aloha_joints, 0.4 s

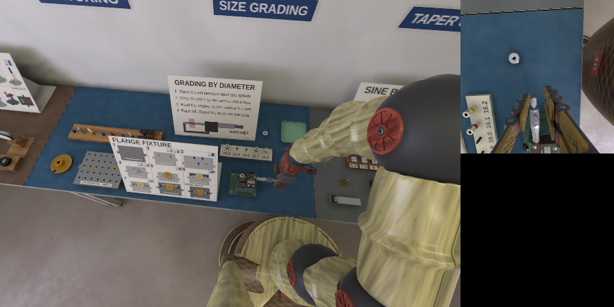R joints -14 -6 47 123 1 16 -86, 334 77 100, 0 0 -100, -99 -15 0, 27. Torso joints 272. Camera 34 209 941, 40 11 -91, 27 -96 0
[-0.241, -0.096, 0.824, 2.140, 0.019, 0.272, -1.503, 0.20, 0.272]

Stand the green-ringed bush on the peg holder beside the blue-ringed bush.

[-0.239, -0.103, 0.807, 2.136, 0.020, 0.303, -1.508, 0.20, 0.272]
